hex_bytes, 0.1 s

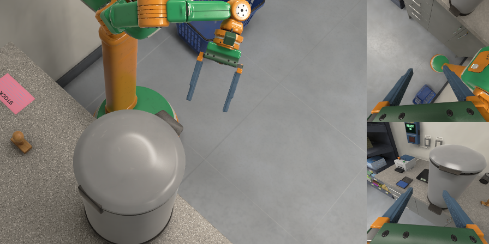R 169 1131 585, -25 50 -83, -95 4 31, 80. L 370 1104 938, -11 96 -27, -99 -12 -2, 80. Camera 1472, 9 90 42, 100 -10 0

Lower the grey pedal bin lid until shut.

done
